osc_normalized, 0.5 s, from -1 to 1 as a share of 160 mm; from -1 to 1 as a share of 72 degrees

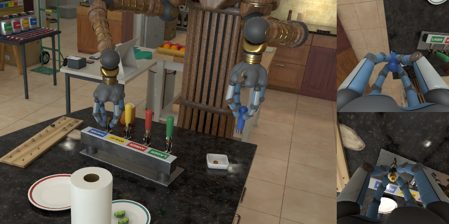R 782 -172 137, 0 0 -100, 45 89 0, 33, tips 0 -26 179, 28 0 179, 0 27 179, -26 0 179. L 864 418 360, 0 0 -100, 71 -71 0, 22, tips 0 21 178, 20 0 179, 0 -21 179, -22 0 178. Base. Camera 2074 653 860, -85 -36 -40, -42 90 8

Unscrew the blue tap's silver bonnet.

[0.001, 0.004, 0.002, 0.007, -0.005, 0.223, 0.86, 0.000, 0.022, -0.008, -0.026, 0.001, -0.010, -0.001, -0.029, -0.013, 0.022, -0.002, -0.008, 0.000, 0.000, 0.000, 0.000, 0.000, 0.000, 0.93, 0.000, 0.006, 0.005, 0.000, 0.000, 0.000, 0.000, 0.000, 0.000, 0.000, 0.000, 0.000, 0.000, 0.000, 0.000]
